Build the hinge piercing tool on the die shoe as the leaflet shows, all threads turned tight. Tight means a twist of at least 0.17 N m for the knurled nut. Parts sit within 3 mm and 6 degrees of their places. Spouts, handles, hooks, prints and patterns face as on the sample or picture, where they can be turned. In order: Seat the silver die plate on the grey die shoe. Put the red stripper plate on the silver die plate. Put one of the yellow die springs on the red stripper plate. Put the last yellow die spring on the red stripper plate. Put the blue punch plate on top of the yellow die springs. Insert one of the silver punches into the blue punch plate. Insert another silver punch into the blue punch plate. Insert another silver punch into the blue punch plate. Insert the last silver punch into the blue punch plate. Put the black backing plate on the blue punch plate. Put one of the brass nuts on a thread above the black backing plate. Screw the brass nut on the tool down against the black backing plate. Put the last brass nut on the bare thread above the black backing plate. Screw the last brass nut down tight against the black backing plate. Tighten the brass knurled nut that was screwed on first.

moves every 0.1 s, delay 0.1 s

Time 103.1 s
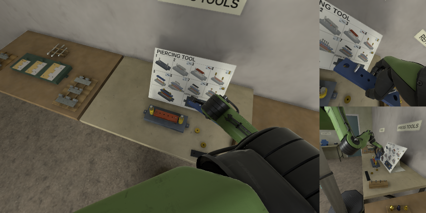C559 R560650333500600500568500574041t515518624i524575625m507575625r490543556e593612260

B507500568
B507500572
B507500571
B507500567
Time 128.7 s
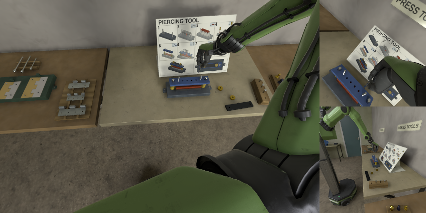C560 R551627387498600498468501595005t515536624i524558626m507554626r490541562e578521324

hold
R500500500
R500505500e500505500
R500513500e500514500
R500521500e499520501
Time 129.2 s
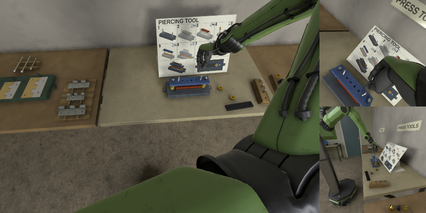C560 R551627387498600499468501595005t515536624i524558626m507554626r490541562e579521324

R500523501e498523501
R500521501e499521500
R499513501e499513500
hold
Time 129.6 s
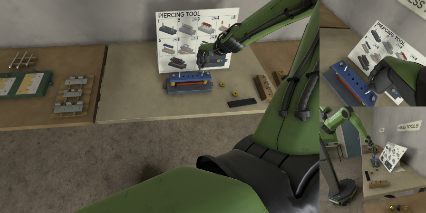C560 R551627387498600499468501595005t515536624i524558626m507554626r490541562e578521324

hold
hold
R500500499
hold
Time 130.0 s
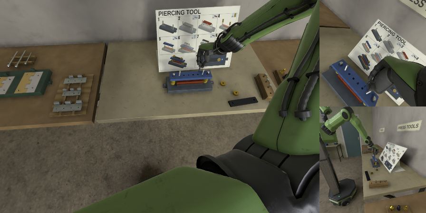C560 R551627387498600499468501595005t515536624i524558626m507554626r490541562e578521324

hold
hold
R499500500
hold
hold
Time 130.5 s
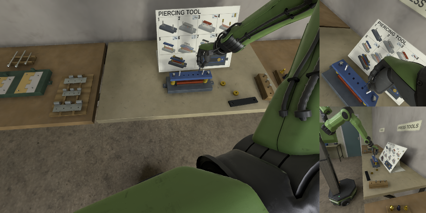C560 R551627387498600499468501595005t515536624i524558626m507554626r490541562e578521324

hold
hold
R499500501500500499500
hold
hold
